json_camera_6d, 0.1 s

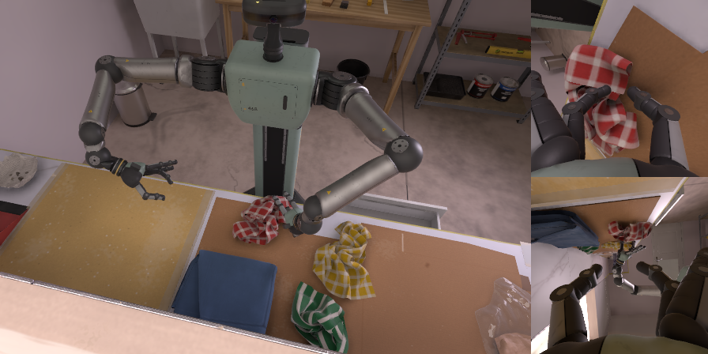R -351 41 1151, 84 46 28, 22 -78 59, 49, tips 0 -34 145, 23 103 129, 0 33 146, -23 103 129. L 86 168 1255, -22 12 97, 33 94 -4, 23, tips 0 21 145, 23 -103 129, 0 -20 146, -23 -103 129. Base. Camera 1979, 1 -61 -79
{"right": {"position": [-0.351, 0.041, 1.151], "rotation": [-0.489, 0.432, 0.758, 0.222, -0.779, 0.587], "gripper": 0.049, "thumb": [0.000, -0.034, 0.145], "index": [0.023, 0.103, 0.129], "middle": [0.000, 0.033, 0.146], "ring": [-0.023, 0.103, 0.129]}, "left": {"position": [0.086, 0.168, 1.255], "rotation": [0.918, -0.311, 0.247, 0.330, 0.943, -0.038], "gripper": 0.023, "thumb": [0.000, 0.021, 0.145], "index": [0.023, -0.103, 0.129], "middle": [0.000, -0.020, 0.146], "ring": [-0.023, -0.103, 0.129]}, "base": [0.000, 0.000, 0.000]}

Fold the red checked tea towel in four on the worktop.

{"right": {"position": [-0.351, 0.041, 1.151], "rotation": [-0.489, 0.432, 0.758, 0.222, -0.779, 0.587], "gripper": 0.049, "thumb": [0.000, -0.034, 0.145], "index": [0.023, 0.102, 0.130], "middle": [0.000, 0.033, 0.146], "ring": [-0.023, 0.102, 0.130]}, "left": {"position": [0.086, 0.166, 1.260], "rotation": [0.918, -0.312, 0.244, 0.330, 0.944, -0.033], "gripper": 0.032, "thumb": [0.000, 0.029, 0.147], "index": [0.023, -0.103, 0.130], "middle": [0.000, -0.020, 0.146], "ring": [-0.023, -0.102, 0.129]}, "base": [0.000, 0.000, 0.000]}
